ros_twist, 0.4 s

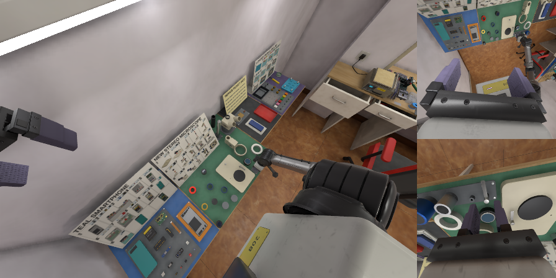R 140 -457 71, 0 0 -100, -3 100 0, 30. L 460 83 753, -16 -22 -96, -26 -93 26, 94. Base. Camera 203 -47 971, 31 -34 -89, -74 -68 0

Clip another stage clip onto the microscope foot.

right_twist: {linear: {x: -0.002, y: 0.001, z: -0.045}, angular: {x: 0.00, y: 0.00, z: 0.00}}
right_gripper: {position: 0.030}
left_twist: {linear: {x: 0.000, y: 0.000, z: 0.000}, angular: {x: 0.00, y: 0.00, z: 0.00}}
left_gripper: {position: 0.094}
cmd_vel: {linear: {x: 0.000, y: 0.000}, angular: {z: 0.000}}
